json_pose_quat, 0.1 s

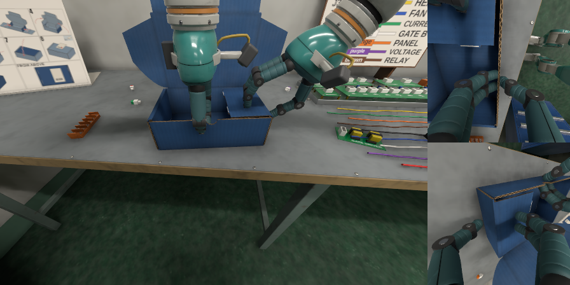R 474 -105 876, 18 50 -85, -6 87 50, 55, tips 0 -37 145, 12 36 147, -12 36 146. L 418 24 866, 4 0 -100, -100 -5 -4, 0, tips 0 7 145, 12 -7 146, -12 -6 146. Base. Head 0 42. Camera 191 0 1024, 74 0 -67, 0 -100 0
{"right": {"position": [0.474, -0.105, 0.876], "rotation": [0.097, -0.003, 0.961, 0.258], "gripper": 0.055, "thumb": [0.000, -0.037, 0.145], "index": [0.012, 0.036, 0.147], "middle": [-0.012, 0.036, 0.146]}, "left": {"position": [0.418, 0.024, 0.866], "rotation": [0.014, -0.723, 0.691, -0.014], "gripper": 0.000, "thumb": [0.000, 0.007, 0.145], "index": [0.012, -0.007, 0.146], "middle": [-0.012, -0.006, 0.146]}, "base": [0.000, 0.000, 0.000], "head": [0.001, 0.734]}

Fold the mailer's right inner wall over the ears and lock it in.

{"right": {"position": [0.475, -0.097, 0.860], "rotation": [0.087, -0.008, 0.969, 0.229], "gripper": 0.044, "thumb": [0.000, -0.029, 0.144], "index": [0.012, 0.029, 0.146], "middle": [-0.012, 0.030, 0.146]}, "left": {"position": [0.418, 0.024, 0.865], "thumb": [0.000, -0.017, 0.130], "index": [0.012, 0.013, 0.136], "middle": [-0.012, 0.013, 0.135]}, "head": [0.002, 0.734]}
